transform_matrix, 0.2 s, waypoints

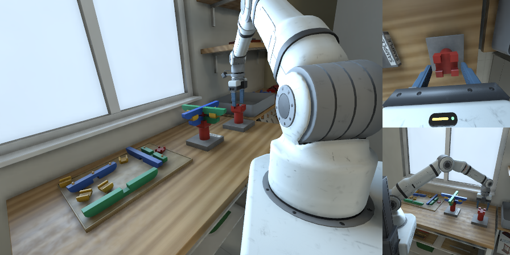R 264 -647 139, 1 -1 -100, -39 -92 0, 67. Base. Camera 150 319 371, 36 -87 -35, -93 -35 -11
matrix: 0.920 -0.393 0.007 0.264 -0.393 -0.920 -0.005 -0.647 0.009 0.002 -1.000 0.139; gripper: 0.067
base: 0.000 0.000 0.000

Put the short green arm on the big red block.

matrix: 0.920 -0.393 0.007 0.270 -0.393 -0.920 -0.006 -0.634 0.009 0.002 -1.000 0.189; gripper: 0.027
base: 0.001 0.000 0.000
